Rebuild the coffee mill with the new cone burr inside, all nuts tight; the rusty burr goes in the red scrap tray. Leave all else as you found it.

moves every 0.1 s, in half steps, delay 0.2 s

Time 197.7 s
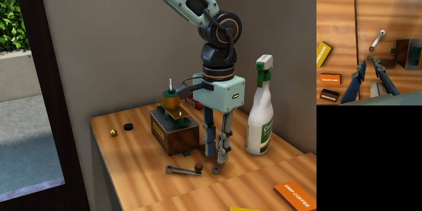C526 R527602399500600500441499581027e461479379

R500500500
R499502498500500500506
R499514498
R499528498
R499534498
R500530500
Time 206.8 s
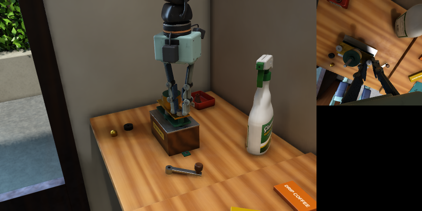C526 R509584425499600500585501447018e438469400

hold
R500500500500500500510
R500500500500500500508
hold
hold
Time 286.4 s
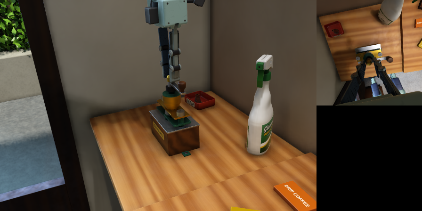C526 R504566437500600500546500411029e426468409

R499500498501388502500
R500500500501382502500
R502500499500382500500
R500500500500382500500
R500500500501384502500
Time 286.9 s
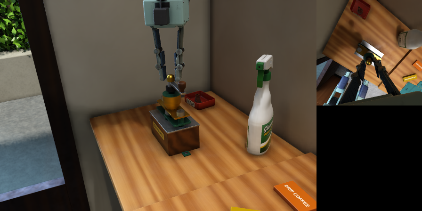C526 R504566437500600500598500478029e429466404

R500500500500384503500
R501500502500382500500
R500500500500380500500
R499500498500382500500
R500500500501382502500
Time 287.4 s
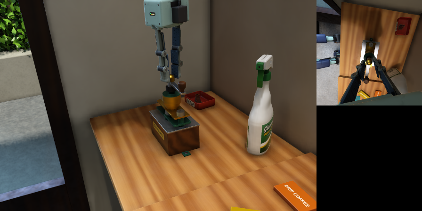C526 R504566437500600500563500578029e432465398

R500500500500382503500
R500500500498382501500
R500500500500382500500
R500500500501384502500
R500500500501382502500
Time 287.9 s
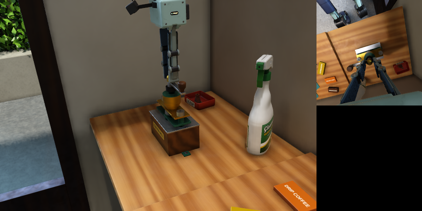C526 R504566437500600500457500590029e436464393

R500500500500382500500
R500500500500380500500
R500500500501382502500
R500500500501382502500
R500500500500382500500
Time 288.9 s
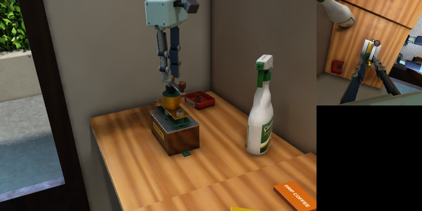C526 R504566437500600500454500411029e443465383

R502500499500382500500
R500500500500400500500
R498502501500428500500e520508477
R498502501501450502500e543522454
R500500500501470502500e543524454
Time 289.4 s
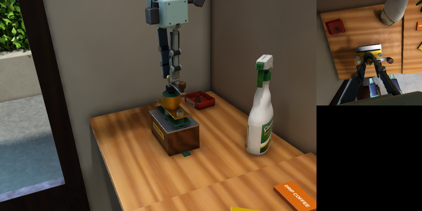C526 R504566437500600500555500416029e446467378

hold
hold
hold
hold
hold
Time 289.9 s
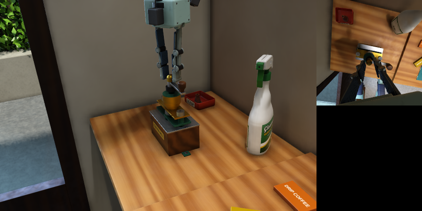C526 R504566437500600500574500433029e453470371

hold
hold
hold
R500502500500500500481
hold
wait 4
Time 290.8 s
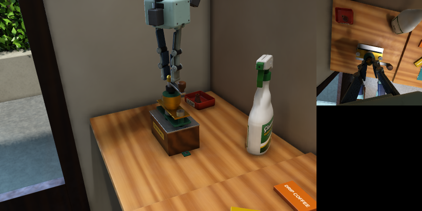C526 R504566437500600500574500433020e453470371

R500498500500508500500
R500498500500532500500
R500500500499562498500
R500500500499592498500
R500500500499610498500
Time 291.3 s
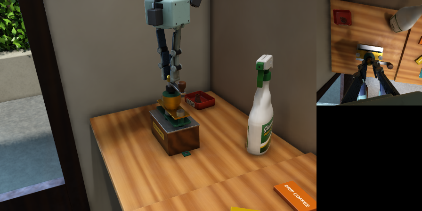C526 R504566437500600500566500425019e452470371

R500500500499616498500
R500500500497618500500
R500500500497618500500
R500500500497620500500
R500500500497618500500
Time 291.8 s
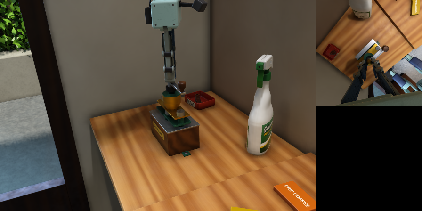C526 R504566437500600501474501403019e447467377

R500500500497616500500
R500500500497616500500
R500500500500620500500
R500500500500618500500
R500500500497618500500
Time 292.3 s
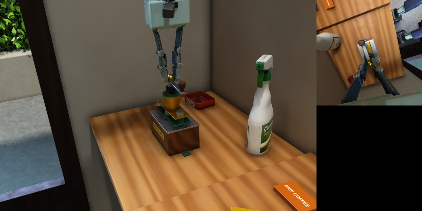C526 R504566437500600500402500481019e443465383

R500500500497616500500
R500500500500618500500
R500500500499618498500
R500500500499618498500
R500500500499618498500
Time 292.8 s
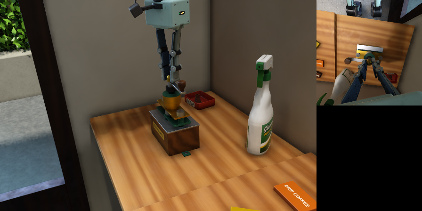C526 R504566437500600500440500580019e439464388

R500500500499618498500e490500513
R500500500499616498500
R500500500499616498500
R500500500499618498500
R500500500499618498500
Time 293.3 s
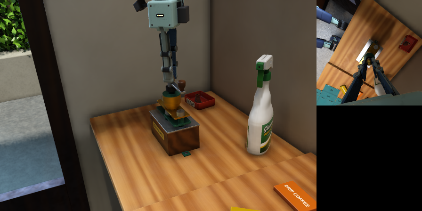C526 R504566437500600501545500589019e436464393

R500498500499618498500
R500498500497608500500
R500498500499580498500
R500498500500552500500
R500498500500540500500
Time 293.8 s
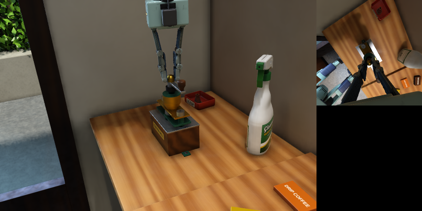C526 R504567437500600500600500502019e432465398

R500498500500538500500
R500498500500538500500
R500498500500548500500
R500498500499578498500
R500498500499596498500
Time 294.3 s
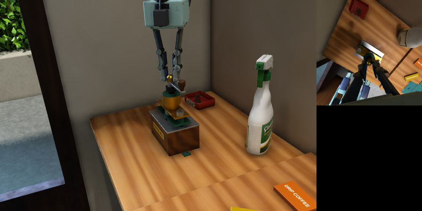C526 R504567437500600500592500460019e431465400

R500498500499578498500
R500500500500488500500
hold
hold
hold
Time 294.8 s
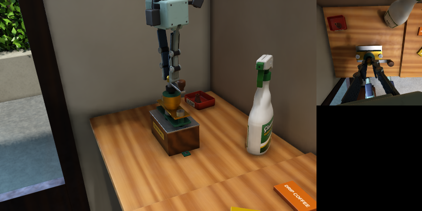C526 R504567438500600500563500423019e430466403

hold
R500500500500516500500
R500500500500534500500
R499500498500544500500e491504517
R500500500500536500500e484508528
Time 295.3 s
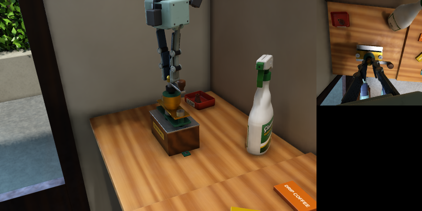C526 R504567438500600500563500422019e430466403

hold
hold
R500500500500504500500
hold
R499500498500512500500e487508523
R499500498500526500500e472524558
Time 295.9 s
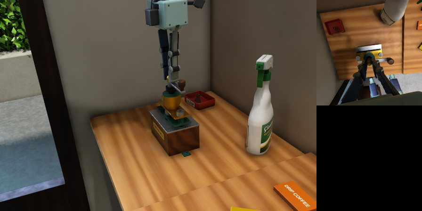C526 R504567437500600500547500412019e428467406

R500498500499528498500e470528559
hold
hold
hold
hold
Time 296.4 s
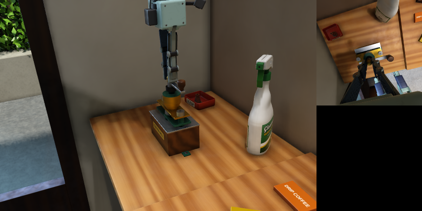C526 R504567437500600501535501406020e423471415

hold
hold
R503496500
hold
hold
R503496500500502500526
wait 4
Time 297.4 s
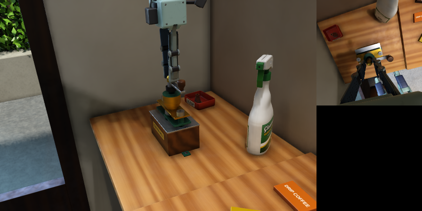C526 R504566438500600501534501406033e423471415

hold
R499490498
R500470500e490498503
R498446501e485496504
R498430501e484494500
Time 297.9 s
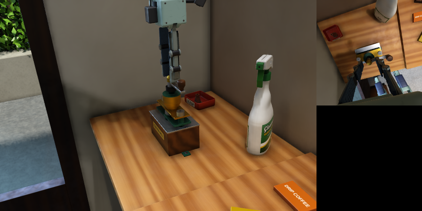C526 R504564437500600501533501406046e423471415

R500430500e490494497
R500450500e494498499
R501472502
R500486500
R500494500
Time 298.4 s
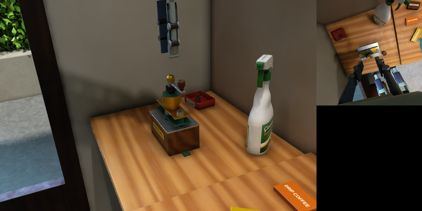C526 R504549437500600501534501406046e420469415

hold
hold
R500500500
hold
hold
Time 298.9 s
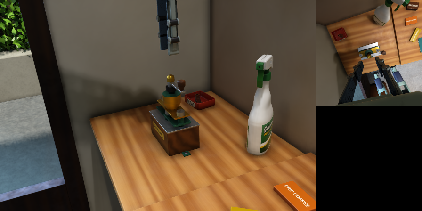C526 R504548437500600501534501406046e420469415

hold
hold
hold
hold
hold
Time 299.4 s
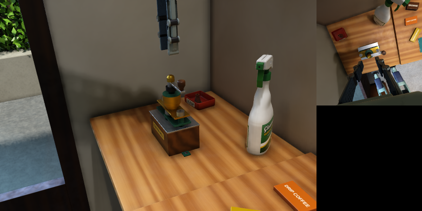C526 R504548437500600501534501406046e420469415

done
